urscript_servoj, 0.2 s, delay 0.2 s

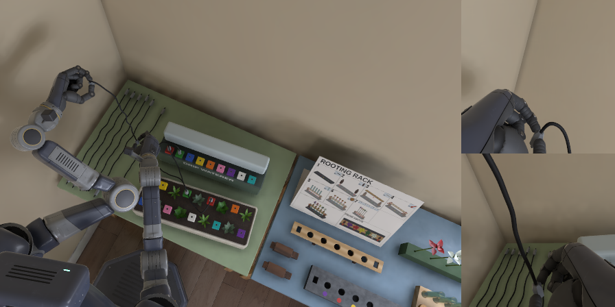R joints -41 36 12 74 2 -53 50, 575 180 198, 8 72 -68, 99 -11 0, 7, tips 17 30 106, 18 60 108, 6 44 74, -10 40 66, -21 39 59. L joints -27 83 45 110 -19 -91 10, 573 245 583, 75 -49 -45, -66 -66 -38, 2, tips 16 -34 107, 18 -57 109, 6 -45 62, -10 -43 55, -22 -42 51. Torso joints 626. Base. Camera 200 -272 1477, 36 7 -93, 40 -91 8
servoj([-0.7198, 0.6325, 0.2116, 1.2863, 0.0330, -0.9231, 0.8688]) # right
rq_move(237) # right
set_thumb([0.017, 0.030, 0.106]) # right
set_index([0.018, 0.060, 0.108]) # right
set_middle([0.006, 0.044, 0.074]) # right
set_ring([-0.010, 0.040, 0.066]) # right
set_little([-0.021, 0.039, 0.059]) # right
servoj([-0.4760, 1.4456, 0.7884, 1.9273, -0.3399, -1.5893, 0.1673]) # left
rq_move(249) # left
set_thumb([0.016, -0.034, 0.107]) # left
set_index([0.018, -0.057, 0.109]) # left
set_middle([0.006, -0.045, 0.062]) # left
set_ring([-0.010, -0.043, 0.055]) # left
set_little([-0.022, -0.042, 0.051]) # left
set_torso([0.626])
set_base([0.000, 0.000, 0.0000])

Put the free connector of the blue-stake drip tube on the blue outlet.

rq_move(255) # right
set_thumb([0.018, 0.035, 0.105]) # right
set_index([0.019, 0.054, 0.106]) # right
rq_move(255) # left
set_thumb([0.018, -0.044, 0.102]) # left
set_index([0.020, -0.047, 0.103]) # left
set_middle([0.006, -0.045, 0.063]) # left
set_ring([-0.011, -0.044, 0.055]) # left
